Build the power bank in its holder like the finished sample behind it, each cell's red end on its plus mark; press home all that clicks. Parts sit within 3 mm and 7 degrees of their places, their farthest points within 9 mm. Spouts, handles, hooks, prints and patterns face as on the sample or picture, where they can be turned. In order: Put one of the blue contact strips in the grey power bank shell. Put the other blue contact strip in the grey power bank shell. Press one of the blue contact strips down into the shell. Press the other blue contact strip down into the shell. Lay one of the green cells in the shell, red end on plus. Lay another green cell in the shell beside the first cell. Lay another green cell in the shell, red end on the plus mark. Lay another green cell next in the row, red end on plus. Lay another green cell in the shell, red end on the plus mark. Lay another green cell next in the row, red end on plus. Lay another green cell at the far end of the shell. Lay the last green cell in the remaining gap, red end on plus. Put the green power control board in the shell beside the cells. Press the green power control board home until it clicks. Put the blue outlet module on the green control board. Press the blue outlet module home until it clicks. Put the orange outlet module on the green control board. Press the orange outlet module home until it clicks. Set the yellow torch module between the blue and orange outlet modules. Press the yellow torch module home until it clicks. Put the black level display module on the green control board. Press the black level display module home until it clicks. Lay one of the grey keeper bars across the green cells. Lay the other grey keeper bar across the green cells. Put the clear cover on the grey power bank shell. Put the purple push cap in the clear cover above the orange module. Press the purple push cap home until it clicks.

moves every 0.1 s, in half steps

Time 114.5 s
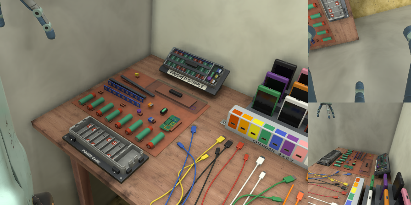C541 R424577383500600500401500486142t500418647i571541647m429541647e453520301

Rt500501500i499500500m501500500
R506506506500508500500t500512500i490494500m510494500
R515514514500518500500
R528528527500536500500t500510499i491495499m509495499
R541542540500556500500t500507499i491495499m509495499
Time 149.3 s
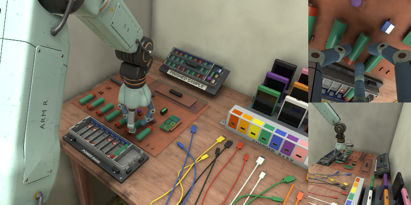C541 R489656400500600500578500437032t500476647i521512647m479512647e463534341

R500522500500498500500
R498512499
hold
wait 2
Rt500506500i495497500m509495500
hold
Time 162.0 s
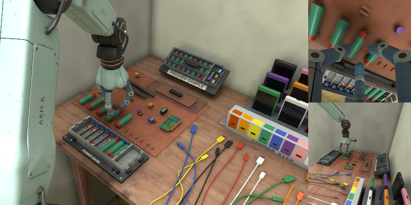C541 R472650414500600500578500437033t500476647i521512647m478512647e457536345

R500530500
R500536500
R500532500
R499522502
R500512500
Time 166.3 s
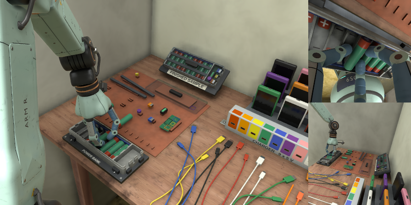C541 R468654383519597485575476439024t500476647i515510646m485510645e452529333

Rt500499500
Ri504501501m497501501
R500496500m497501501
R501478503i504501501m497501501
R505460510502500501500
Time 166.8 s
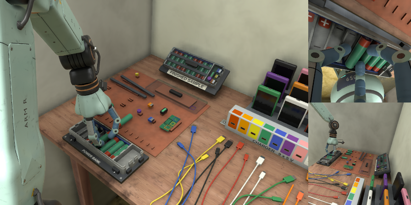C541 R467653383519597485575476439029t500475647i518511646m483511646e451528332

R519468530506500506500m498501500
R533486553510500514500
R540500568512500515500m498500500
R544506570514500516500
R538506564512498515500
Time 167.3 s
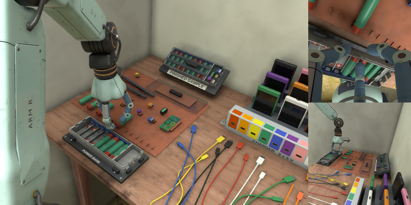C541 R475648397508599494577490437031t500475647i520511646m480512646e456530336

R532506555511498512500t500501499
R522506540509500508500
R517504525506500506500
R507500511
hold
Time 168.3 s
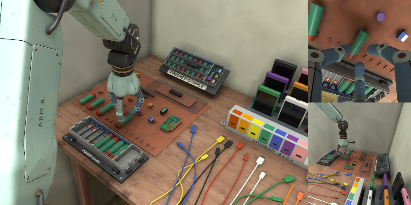C541 R481650407500600500578500438031t500476646i520511646m480512646e460534342

R500534500
R500532500
R500522500
R501512498
hold
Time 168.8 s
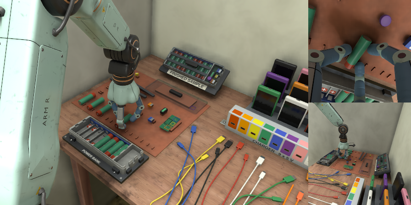C541 R481658407500600500578500438031t500476646i520511646m480512646e461537346

R500500500
hold
Rt500505500i496498500m504498500
Rt500510500m508495500
Rt500504500i496498500
Rt500498500i496497500m501499500
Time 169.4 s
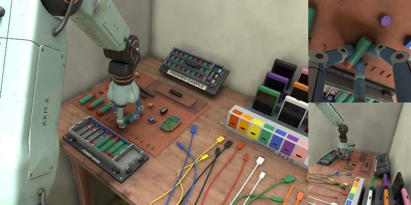C541 R481658407500600500578500438024t500480647i518511647m484510647e461537345

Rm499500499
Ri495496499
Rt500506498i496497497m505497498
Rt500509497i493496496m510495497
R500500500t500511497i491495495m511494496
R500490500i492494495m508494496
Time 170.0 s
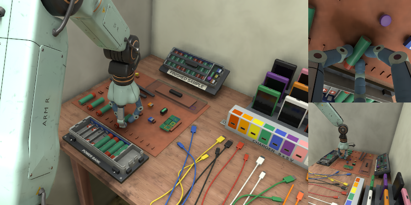C541 R481658407500600500578500438019t500480647i514509646m487509646e461537345

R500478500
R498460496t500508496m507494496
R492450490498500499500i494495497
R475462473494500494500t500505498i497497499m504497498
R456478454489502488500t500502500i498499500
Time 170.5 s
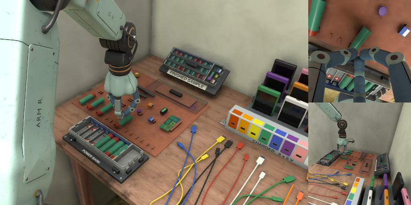C541 R480649405501600499578498437003t500487643i508504642m493504642e458532339

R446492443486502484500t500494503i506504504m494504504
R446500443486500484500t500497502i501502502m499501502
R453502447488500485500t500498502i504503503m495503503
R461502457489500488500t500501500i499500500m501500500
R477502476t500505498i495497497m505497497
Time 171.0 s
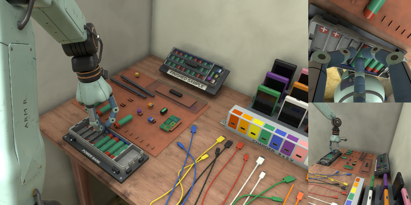C541 R466648389516598487576479438010t500485646i511507645m490506645e451529332

Rt500501500i499499500m501500500
Rt500503499i497498499m503498499
R500500500500500500500t500496502i506503503m493504503
R506500506502500501500t500488501i512507502m487508502
R514500516504502505500i512507502
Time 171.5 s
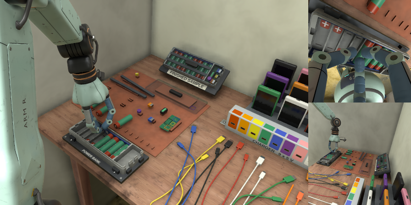C541 R465648388517598487576479439014t500484646i513507646m488507646e451529332

R530502531506504509500
R544504546511504512500
R552504556515504514500
R554504557515506514500
R545502549513504513500
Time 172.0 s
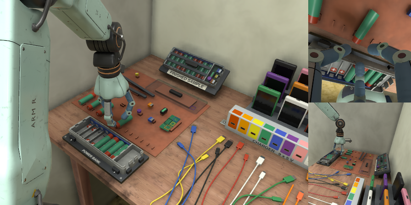C541 R476649401505600496575494434032t500476646i520512647m480512646e457532338

R531502533508502510500
R519502519504502505500
hold
hold
hold
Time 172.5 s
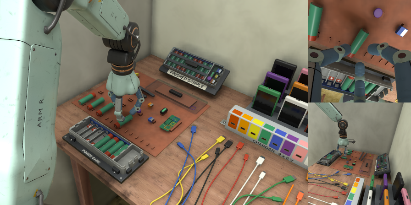C541 R481649406500600500574500433032t500476646i521512647m479512646e459534341

R500508500
R500518500
R500528500502502501500
R499534502
R500532500
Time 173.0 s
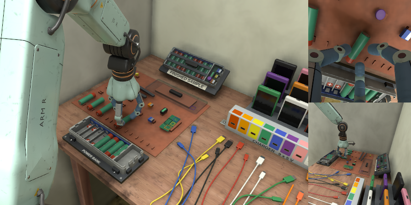C541 R481655406500600500573500432032t500476646i521512647m479512646e460535343

R500524500
hold
hold
R500500500
hold
Rt500505500i495497500m504497500
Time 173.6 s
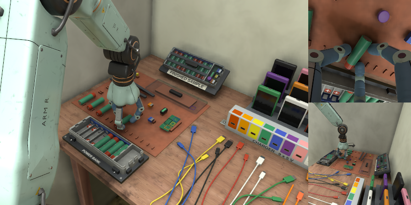C541 R481658406500600501573500432032t500476646i520512647m480512646e461536345

Rt500510500m508495500
Rm505497501
Rt500498500i495497500m500499500
Rt500503499i497498499m503498499
Rt500506497i493495496m507495496
Rt500511496i491494494m511493494
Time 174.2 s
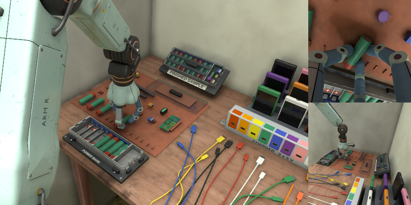C541 R481658406500600501573501432024t500479647i517510648m483510647e461536345

Rt500511496i491493495
R500498500m507493496
R500488500t500509496i494493496m505493497
R500476500i494492496
R497460498499500497500
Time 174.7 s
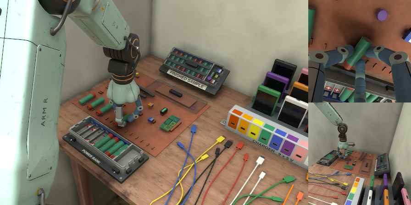C541 R481655406500600501573501432019t500480647i514510646m487509645e460535343

R490450489498500496500
R473460471493498493500
R456478454489494488500t500510496m503494498
R448492444486494484500
R447498441486494484500
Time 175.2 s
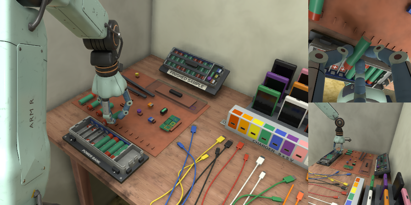C541 R472647397509599494575489435019t500480647i514509646m487508645e454530335

R453502450487494487500i495492497
R462502460487496490500
R473502471493496493500
R482502479496498495500
R490500489497500498500t500511495i495492497m502494498
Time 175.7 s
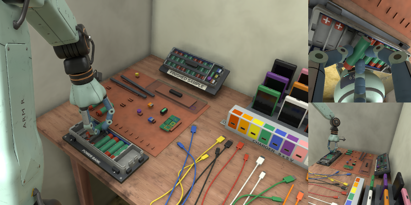C541 R464648386519597486576477439019t500480647i515509646m487508645e450528331

hold
hold
hold
R502510501500496500500
R503522502500494500500
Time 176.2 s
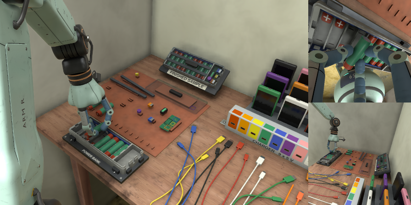C541 R463648386519597485576476440019t500480647i515509646m487508645e450528331

R502526501
R500524500
R500514500t500512495i496492497m501494499
hold
R500500500
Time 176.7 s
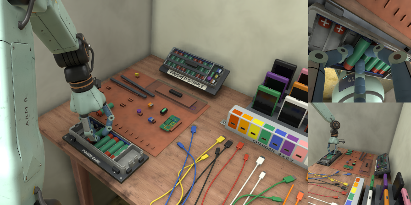C541 R464653386519597486577476441019t500480647i515509646m487508646e450530335

hold
Rt500509496i496494497m501495498
Rt500503499i499498499m500498499
Rt500499500i501501500m499501500
Rt500497500i503501500m497502500
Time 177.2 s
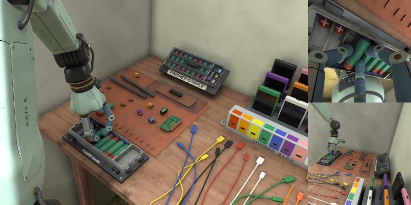C541 R464653386519597486577476441021t500479647i515510646m487509646e450530335

R500502500501500498500t500495500i505502500m495502500
hold
Rt500498500
R500500500i503501501m497501501
R500496500i503501501m497501501
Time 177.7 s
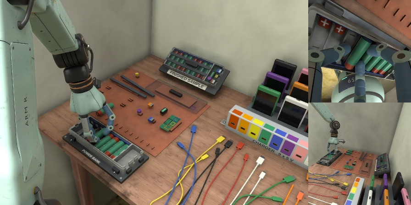C541 R464653386520597486577476441029t500475647i518511646m483511645e450530334

R500478504i503501501
R500462512502500504500m498501500
R502470542506500509500t500501499
R504486573509502512500i500499500m499500500
R506500593510502514500i500499500
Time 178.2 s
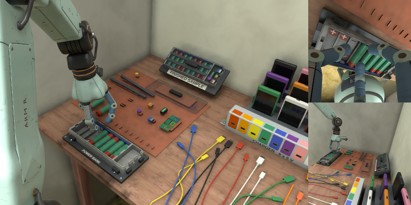C541 R464647395514598490578482440032t500475647i521512647m480512646e451530335

R504506596512502515500
R503508589514502516500
R503508582512502515500
R504506561510502511500i500501500
R502504539506502506500
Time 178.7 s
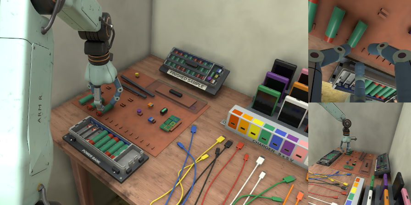C541 R464649418502600499578498437032t500476646i521512647m480512646e455537347

R500500519502500504500
hold
hold
hold
R501510498
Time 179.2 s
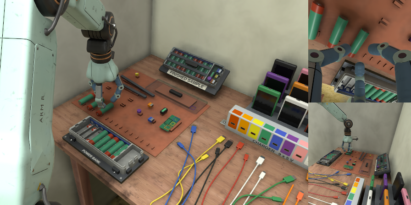C541 R464649420500600500578500437032t500476646i521512647m480512646e455539348

R500520500
R500530500
R500534500
R500530500
R500522500
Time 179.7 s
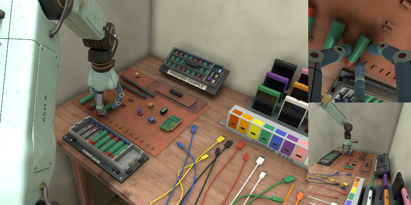C541 R464657420500600500578500437032t500476646i521512647m480512646e455541352

R500512500
hold
hold
R500500500t500506500i495497500m504498501
Rt500510500m508495501
Rt500505500i495497500m504498500
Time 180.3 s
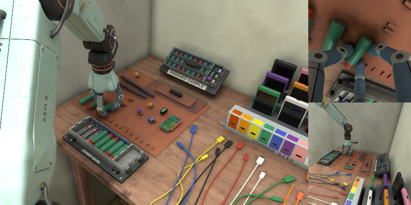C541 R464658420500600500578500437024t500480647i518511647m483510648e456542352

Rt500498500i495497500m501499500
Rt500498499i494496499
Rt500507497i495497497m507496497
Rt500511497i492495495m511493495
Rt500512496i491494494m511493494
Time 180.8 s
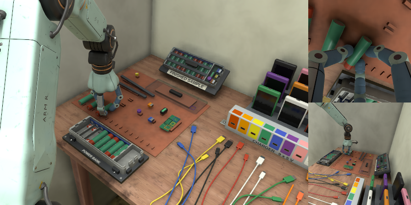C541 R464658420500600500578500437020t500480647i514510646m487509646e456542352

R500498500i491493495m509493496
R500490500i492493495
R500478500i493493496
R499460494
R497450486499500497500
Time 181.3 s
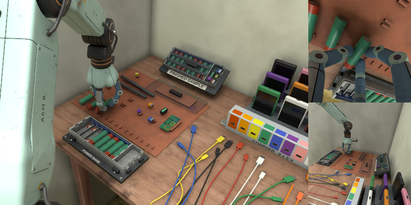C541 R464653420500600500578500437018t500480647i514510646m487509646e455540350

R492460460495500492500
R487478431489500488500
R483490414486500484500
R484498412486500484500
R482502418488500485500
